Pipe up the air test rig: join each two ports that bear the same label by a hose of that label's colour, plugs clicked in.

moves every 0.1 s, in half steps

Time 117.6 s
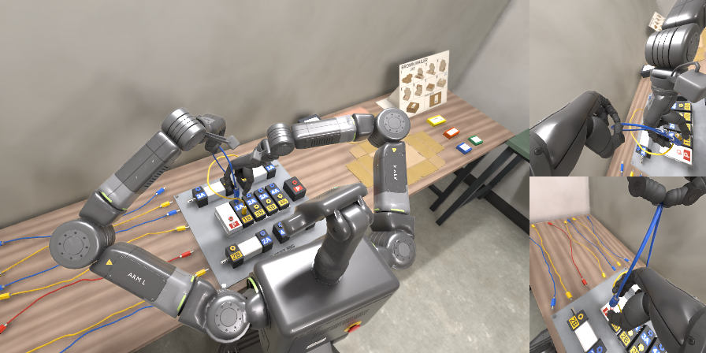C549 R497695400493593463414514550032t515523624i524570625m506571625r490540566l479539559e600638416 L481657408506598519470520407000t517461607i519447609m507455563r490457556l478458551e421651329

R501504498t500503500i500496500m500496500
R499510497499500497500t500504500i500495500m500495500
R499508497t500504500i500495500m500495500
Rt500504500i500495500m500495500
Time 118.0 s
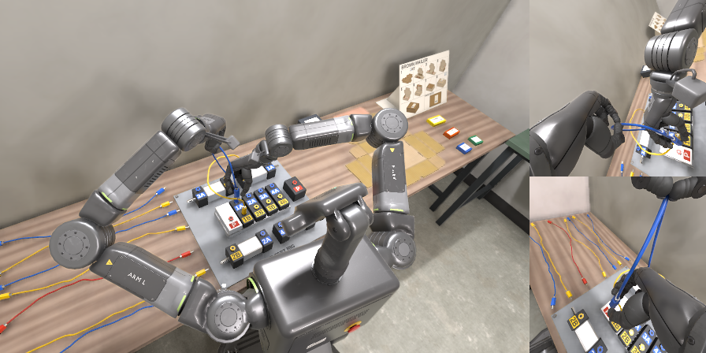C549 R496697400495592462414515549023t515527624i524565625m506566625r490540566l479539559e599639416 L481657409506598519470520407000t517461607i519447609m507455563r490457556l478458551e421651329

Rt500503500i500495500m500495500
R503498497t500503500i500495500m500495500
Rt500504500i500495500m500495500
Ri500495500m500495500
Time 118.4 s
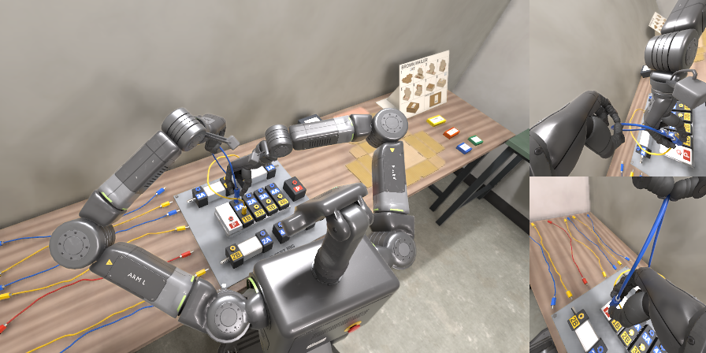C549 R497697400495592462414515549013t515531624i524559626m506559626r490540566l479539559e598638416 L481657408506598519470520407000t517461607i519447609m507455563r490457556l478458551e421651329

Rt500504500i500495500m500495500
Rt500499500i500499500m500494500
Rt501506499i499497499m500498499
Rt502515495i498494497m500495496r500500497l500501498
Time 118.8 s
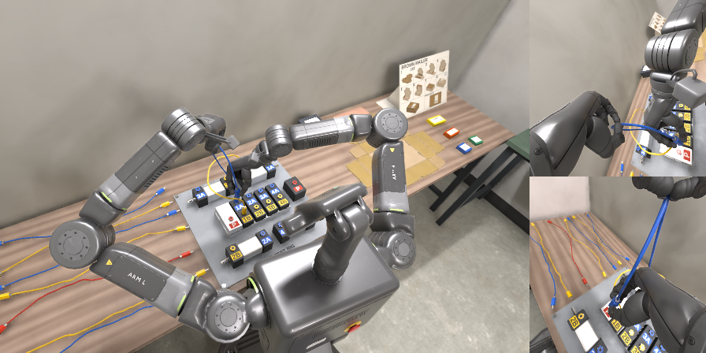C549 R497697400495592462414515549011t515531625i524557626m506556626r490540566l479539559e599638416 L481657408506598519470520407000t517461607i519447609m507455563r490457556l478458551e421651329

Rt502518494i498493497m500495496l501500497
Rt501516495m500494496r500500497l501501497
Rt501516495i499490496m499492496r500500497l501501498
Rr500500497l501500498
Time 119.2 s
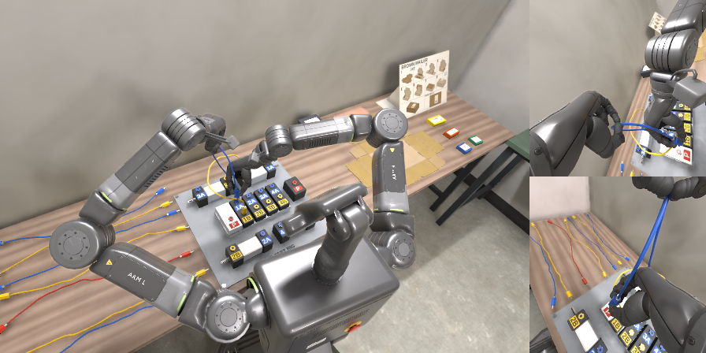C549 R497697400495592462414515549009t515533624i524557625m506556625r490540562l479540556e599638416 L481657408506598519470520407000t517461607i519447609m507455563r490457556l478458551e421651329

Ri498490497r500500497l500500498
Rt501517495r500500497l500500498
R504498501i497490497l500500498 L504498501
R511498517502502501500t502518494i498489496r500501497l500501498 L509502516
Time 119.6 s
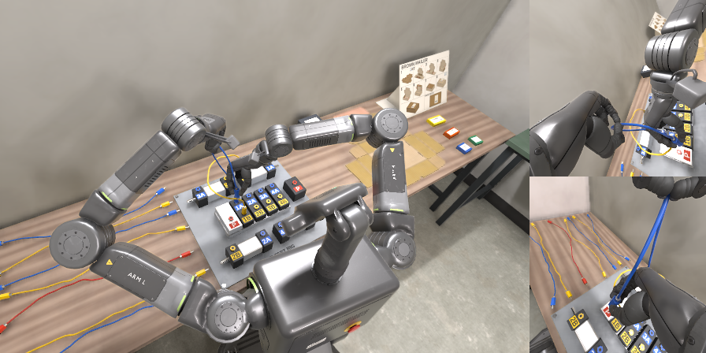C549 R497697401495593462414515549008t515533624i524557626m505556625r490540559l479540553e599639416 L481657409506598519470520407000t517461607i519447609m507455563r490457556l478458551e421651330

R518500538503504503500m500492497l500501498 L516508533500498500500
R530502561505504504500i498488495 L525512555
R537502576507504505500t502519493m500492496r500501499l500501499e540520506 L533516571
R540502586508504503500e541520504 L536520578
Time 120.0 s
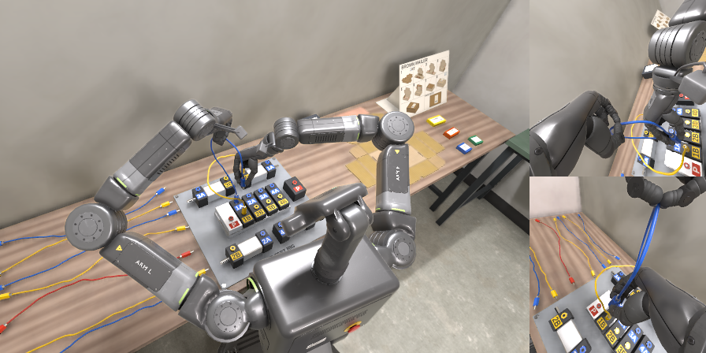C549 R502697415491594466416511553008t515533624i525557625m505556625r490541557l478542551e605642417 L486660422506598518471519406000t517460607i519447609m507455563r490457556l478458551e425651338

R541504588508504503500e539524505 L536520580500498500500
R541504588509506503500t502520493m500491496r499502499e537526504 L534520579
R539502588509506505500t502521492i497488495e535526504 L534518578502498501500
R539504588509504505500e528526504 L534522579
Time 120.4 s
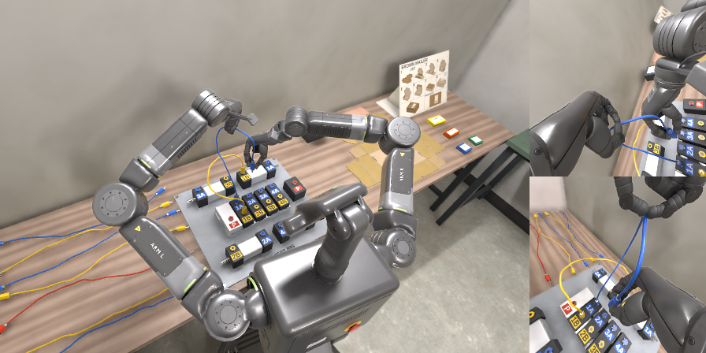C549 R510699434487595472417505556008t514533624i525556625m506556625r490543556l478542551e613647418 L493665439506598518472519406000t517460607i519447609m507455563r490457556l478458551e433651351

R539502588509504505500 L534518579502498501500
R539504588508506503500 L534520579
R537502587508506503500 L532520579
R537502587509506503500 L532520579502498501500e565504550
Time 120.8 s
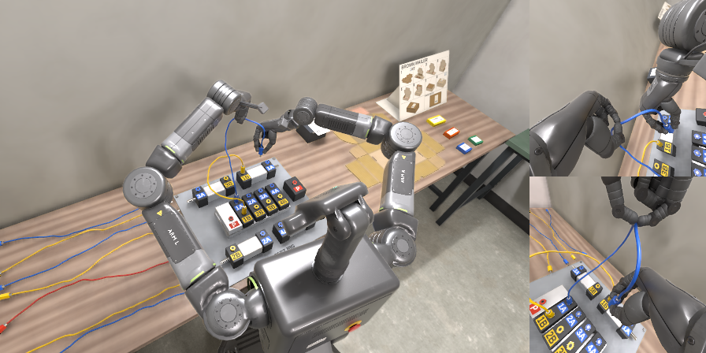C549 R518700454484596478419500559007t514534624i525557625m506556625r489543556l478542551e617653419 L499670457506598518473519406000t517460607i519447609m507455563r490457556l478458551e445653363

R538504585509506505500 L532520579e570508548
R538510585509506505500 L533524577e575514547
R536520580508504503500t504521492i497487495 L529536574e575520545
R530536572508504503500 L524552564503498499500
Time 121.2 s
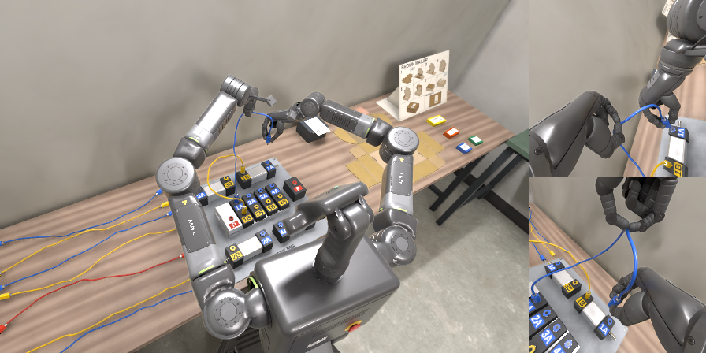C549 R525704472480597483422494562007t514534624i525556625m506556625r489543556l478542551e618659421 L506677473505598518473519405000t517461607i519447609m507455563r490457556l478458551e460655374

R524550559508504503500 L520568551
R516570539 L510586533502498501500
R507580522e493544508 L501596515502498501500
R502586507502500501500e496540505 L496600499
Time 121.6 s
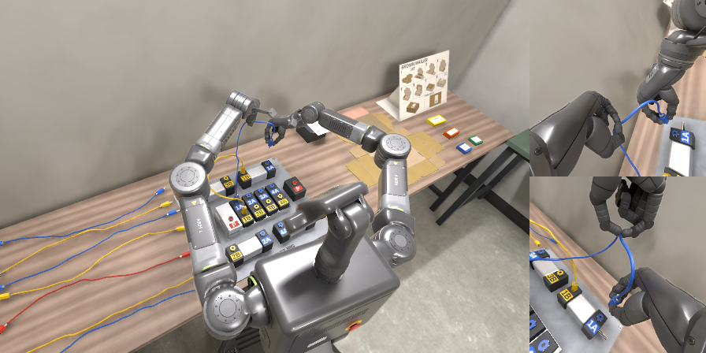C549 R528720481479597486422492563007t514534624i525556625m506556625r489543556l478542551e617668422 L508696480505598518475519405000t517461607i519447609m507455563r490457556l478458551e466664378

R500582500e494538506 L495596490
R499566496 L495578490
R499552496 L497562490500498500500e489528496
R499538497 L498546493e496518499
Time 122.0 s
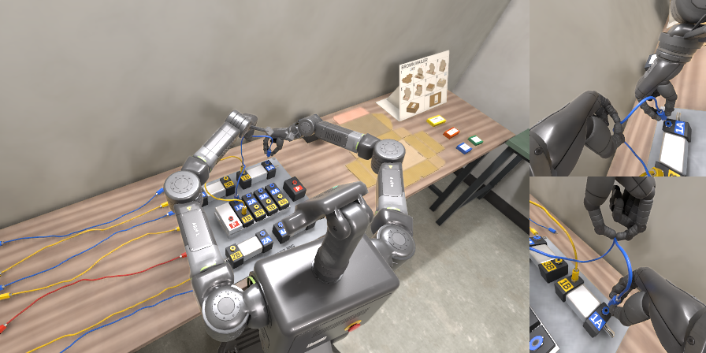C549 R528733481479597486423492563007t514534624i525556625m506556625r489543556l478542551e617675423 L507712479505598519476519405000t517461607i519447609m507455563r490457556l478458551e461673377

R499528497 L498534493
R499514497 L498518495
R499504497 L497506497
hold
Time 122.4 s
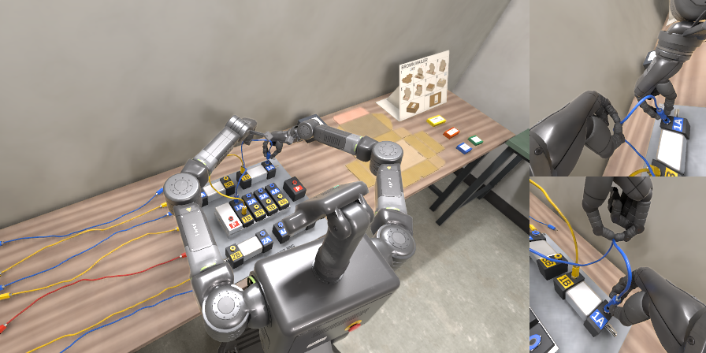C549 R528737481478597487423491563007t514534624i525556625m506556625r489543556l478542551e616677423 L507716479505598519476519405000t517461607i519447609m507455563r490457556l478458551e460675377

Rt505521492i495486494
hold
hold
R497496497 L498496495
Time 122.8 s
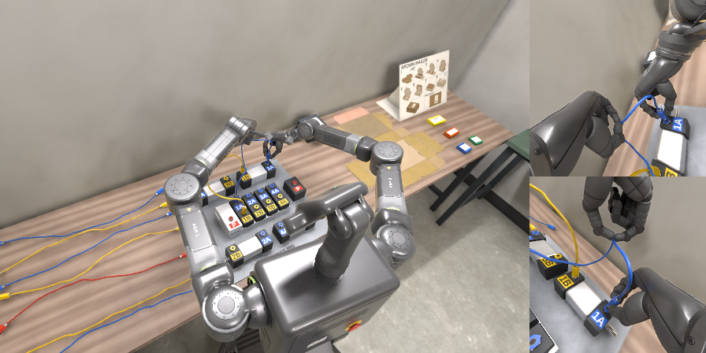C549 R528737481478597487423491563008t516533624i523557626m505555625r489543556l478542551e616677423 L507716479505598519476519405000t517461607i519447609m507455563r490457556l478458551e461675377

L496496492
R497496497
Rt502522491i498486494m500493496
hold
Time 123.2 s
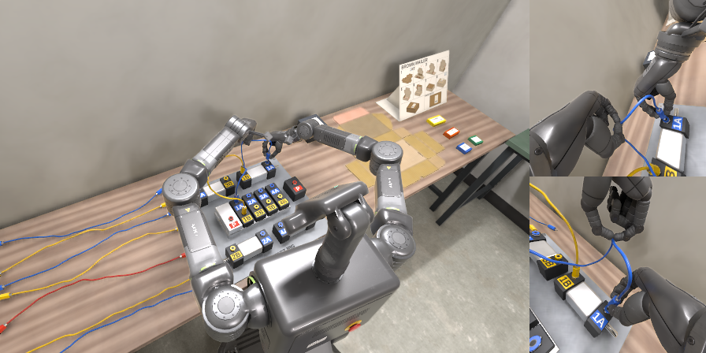C549 R528737481478597487423491563008t516533624i523557626m505555625r489543556l478542551e616677423 L506715478505598519476519405000t517461607i519447609m507455563r490457556l478458551e460675377

R499496497
hold
R498498495503500499500
R498500495503502497500
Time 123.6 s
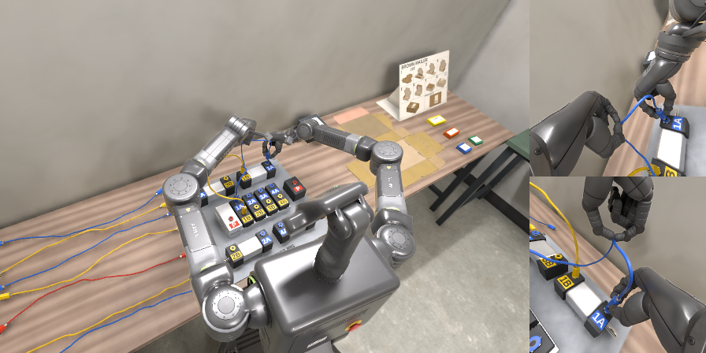C549 R528737480479597488423491563008t515534624i523557626m505555625r489543556l478542551e616677423 L506715478505598519476519405000t517461607i519447609m507455563r490457556l478458551e460675377

R499500496503502497500
R499500496503500497500
R499504496503500497500t502521492m500492496
R499506497
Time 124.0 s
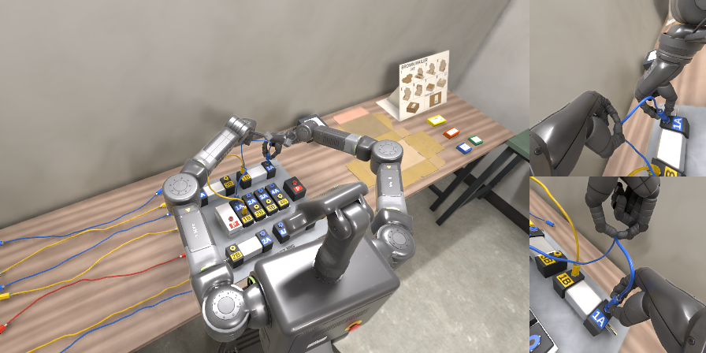C549 R528738480481598490423492563008t515533624i523557625m506555625r489543556l478542551e616676423 L506715478505598519476519405000t517461607i519447609m507455563r490457556l478458551e460675377

R499510497
R499512496
R499506496
R499502496501500498500
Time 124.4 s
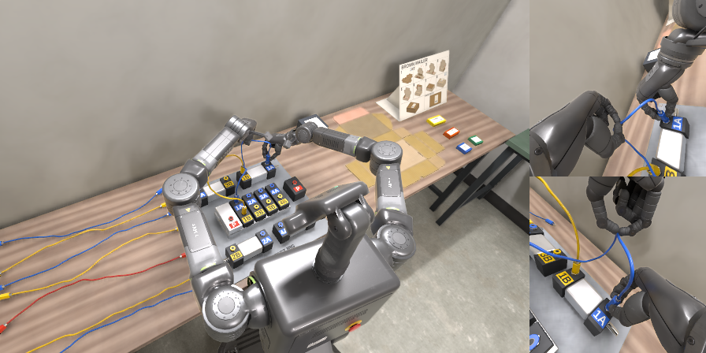C549 R528739480481598490423491563008t515533624i523557625m506555625r489543556l478542551e616677423 L507715478505598519476519405000t517461607i519447609m507455563r490457556l478458551e460675377

hold
hold
R501508496 Lt501492495
R502514494 Lt500500502i500501501m500501502r500501502l500501501
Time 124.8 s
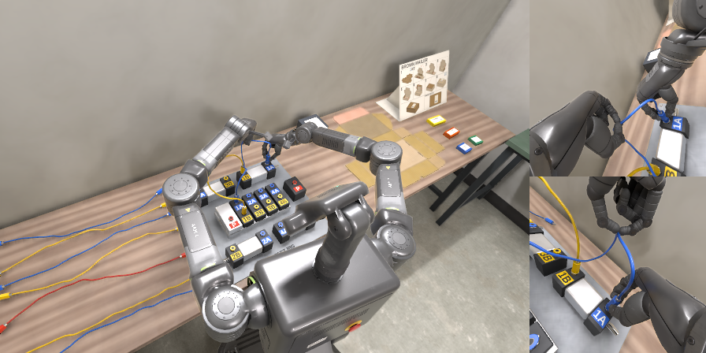C549 R528740480481598490423491563008t515533624i523557625m506555625r489543556l478542551e616677423 L506715478505598519476519405000t517461607i519447609m507455563r490457556l478458551e460675377

R502520494t501521492 Lt498514509i497482509m500500506r500501503l501501503
R502520494 Lt496529512i497470511m500503509r500502508l501502507
R502526494 Li497472507m500500506r500501505l500501504
R502528494 Lt498519504i499482503m499500505
